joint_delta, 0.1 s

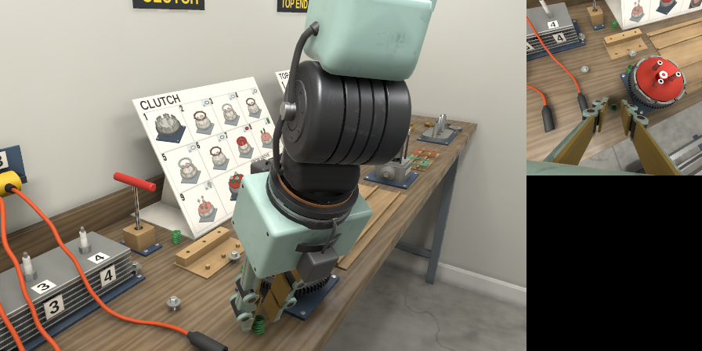R joints -4 43 129 -133 19 -14, 738 -29 863, 37 -21 -91, -50 -86 0, 32. Torso joints 156. Camera 481 374 1250, 50 -79 -36, -84 -54 2

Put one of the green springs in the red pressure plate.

R500506501484505516500
